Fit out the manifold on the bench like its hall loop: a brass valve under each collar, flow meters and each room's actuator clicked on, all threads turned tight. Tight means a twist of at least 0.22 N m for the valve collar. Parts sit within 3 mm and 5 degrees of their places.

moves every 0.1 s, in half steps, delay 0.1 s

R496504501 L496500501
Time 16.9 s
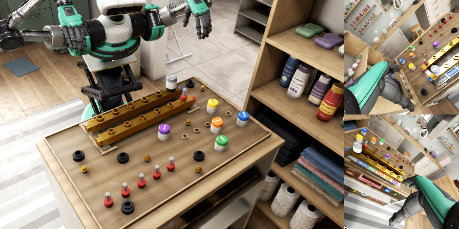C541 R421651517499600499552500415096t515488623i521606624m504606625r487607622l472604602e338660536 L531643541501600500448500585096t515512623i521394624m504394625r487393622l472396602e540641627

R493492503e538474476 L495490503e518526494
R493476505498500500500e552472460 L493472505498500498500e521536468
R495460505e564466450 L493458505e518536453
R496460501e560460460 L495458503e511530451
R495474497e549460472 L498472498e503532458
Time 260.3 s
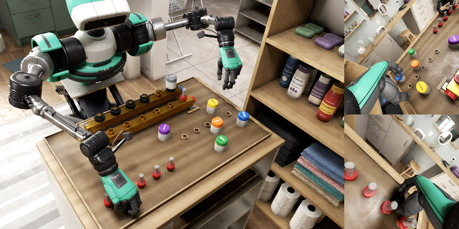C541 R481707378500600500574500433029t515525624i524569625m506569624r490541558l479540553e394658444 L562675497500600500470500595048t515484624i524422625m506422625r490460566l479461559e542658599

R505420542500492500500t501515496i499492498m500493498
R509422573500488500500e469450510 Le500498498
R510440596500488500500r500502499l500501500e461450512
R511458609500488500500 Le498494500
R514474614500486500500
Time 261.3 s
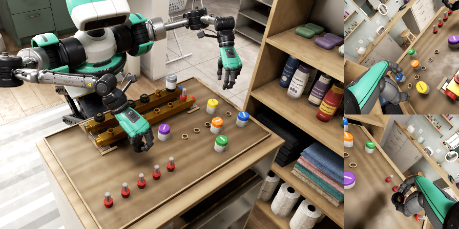C541 R487684423500600499586499449026t515527624i524568625m506568624r490543556l478542551e381642448 L562675497500600500470500595048t515484624i524422625m506422625r490460566l479461559e542657599

R515492618502486500500
R515492618500486500500e509472514
R515496618500486500500e515468517
R515496620500486500500
R515500620502486500500
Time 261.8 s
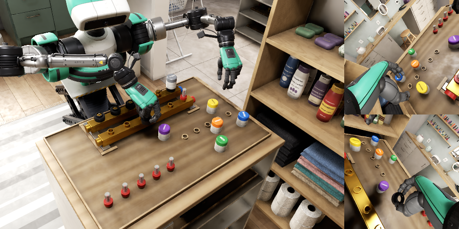C541 R491682452500600499591499459026t515527624i524568625m506568624r490543556l478542551e382636452 L562675497500600500470500595048t515484624i524422625m506422625r490460566l479461559e542657599

R515500620502486500500
R513502619502488500500e534470522
R513504619500488500500e537468526
R515506620500486500500e543468530
R516512616502486500500e547474529
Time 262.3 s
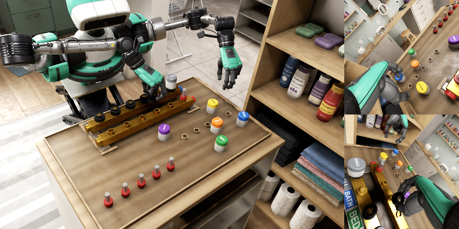C541 R495682482500600499595500470026t515527624i524568625m506568624r490543556l478542551e390629456 L562675497500600500470500595048t515484624i524422625m506422625r490460566l479461559e542657599

R515514610502488500500e547476529
R511524592500490500500e544482526
R508534569500490500500e535490520
R506536540
R502536517
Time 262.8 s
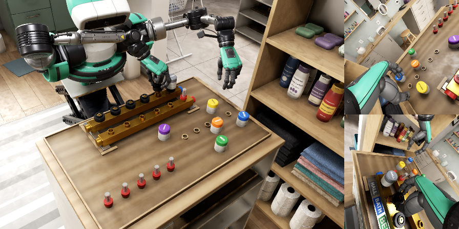C541 R498687505500600499598500479026t515527624i524568625m506568624r490543556l478542551e402624463 L562675498500600500470500595048t515484624i524422625m506422625r490460566l479461559e542657599

R499526504
hold
hold
hold
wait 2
R503506495
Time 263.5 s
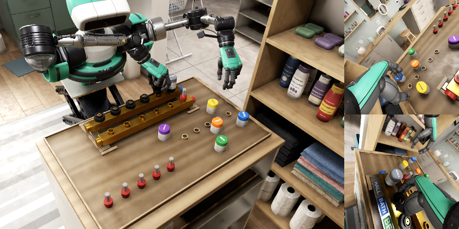C541 R498691506500600500598500480026t515527624i524568625m506568624r490543556l478542551e404625463 L562675497500600500470500595048t515484624i524422625m506422625r490460566l479461559e542657599

R506508493
R505512495
R502512498
R500516498
R500522498
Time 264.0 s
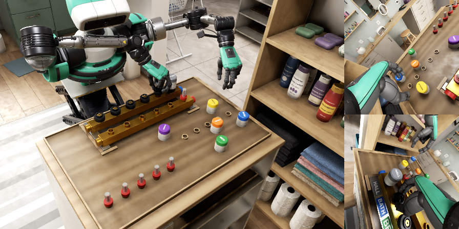C541 R499692505500600500598500480026t515527624i524567625m506568624r490543556l478542551e405625463 L562675498500600500470500595048t515484624i524422625m506422625r490460566l479461559e542657599

R500524498500500500500
hold
hold
R501514496
R501508494
R503506497
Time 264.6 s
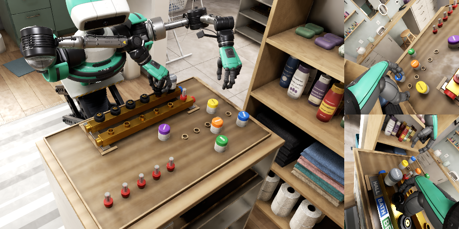C541 R499692505500600500598500480026t515527623i524567625m506568624r490543556l478542551e405626462 L562675498500600500470500595048t515484624i524422625m506422625r490460566l479461559e542657599

R502506498
R502508502
R502508502
R500508502
R498508502
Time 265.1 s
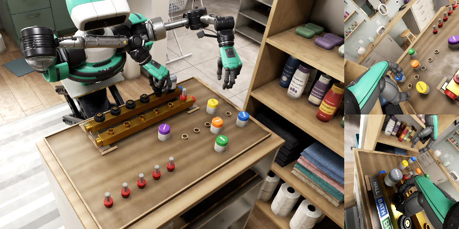C541 R499692505500600500598500480026t515526623i524567625m506568624r490543556l478542551e405626462 L562675498500600500470500595048t515484624i524422625m506422625r490460566l479461559e542657599

R496508501
R496508499
R497508497
R497508495
hold
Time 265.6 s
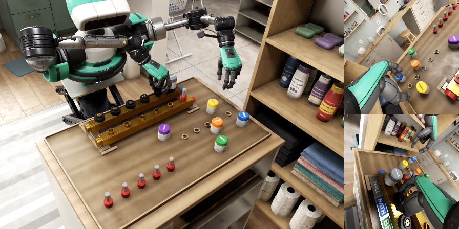C541 R499692505500600500598500480026t515527623i524567625m506568624r490543556l478542551e405626462 L562675498500600500470500595048t515484624i524422625m506422625r490460566l479461559e542657599

R499508496
R503508497
hold
R502508500
R500510502e499492506
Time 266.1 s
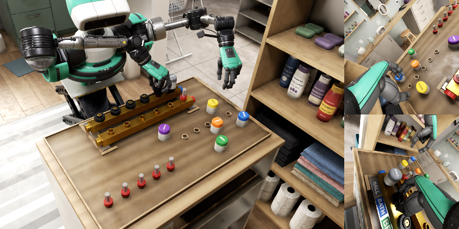C541 R499692505500600500598500480026t516527623i524567625m506568624r490543556l478542551e405626462 L562675498500600500470500595048t515484624i524422625m506422625r490460566l479461559e542657599

R500516500
R500522500
hold
R500522498
R500522498
hold
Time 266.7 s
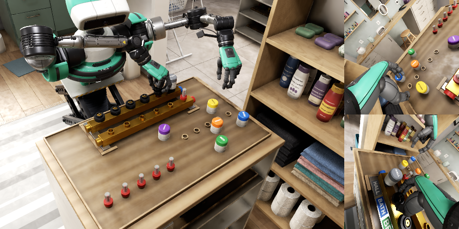C541 R499692505500600500598500480026t515527623i524568625m506568624r490543556l478542551e405625463 L562675498500600500470500595048t515484624i524422625m506422625r490460566l479461559e542657599

hold
R501514496
R504508493
R505506495
R504506499
R503508505
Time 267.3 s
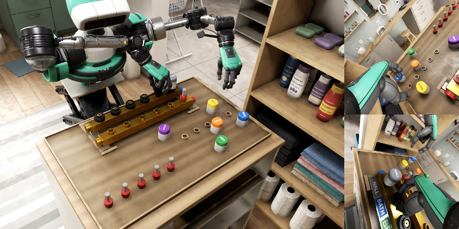C541 R499692505499600500598501480023t515528623i523564624m506567624r490543556l478542551e405626462 L562675498500600500470500595048t515484624i524422625m506422625r490460566l479461559e542657599

R501508506
R497510505
R495510505
R493508503
R492508500
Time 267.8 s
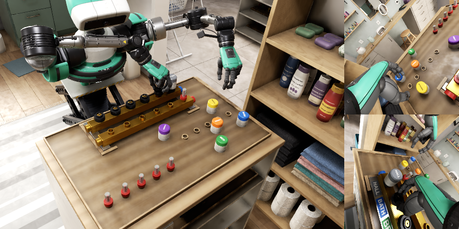C541 R499692506500600500598500480022t514529623i523565625m506569625r490543556l478542551e405625463 L562675497500600500470500595048t515484624i524422625m506422625r490460566l479461559e542657599

R493508496
R497504495
R499504494
R501502494t502512497i499493498m500492498
R505502495i499491498m500496499
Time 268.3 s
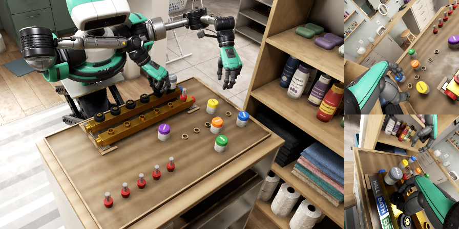C541 R498693505500600500598500480020t515531623i524567625m506565623r490543556l478542551e404626462 L562675498500600500470500595048t515484624i524422625m506422625r490460566l479461559e542657599

R508502500t501513497m500497500
R505504503
R501506504
R501512504i499495499
R502518502t502512497i499496499m500499500
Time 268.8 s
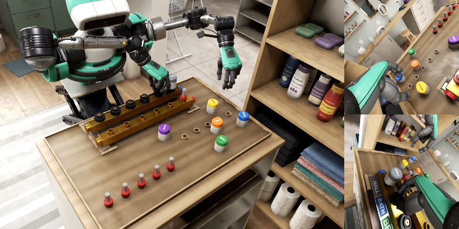C541 R498693505500600500598500480019t514529624i524564625m506563624r490543556l478542551e405626462 L562675497500600500470500595048t515484624i524422625m506422625r490460566l479461559e542657599

R502518500t502510497i500498500m500501501
Rt502508498i500500501m500503501
Rt502505499
Ri500501501r500500501l500499501
Ri500502501r500499502
R500512500e501494506
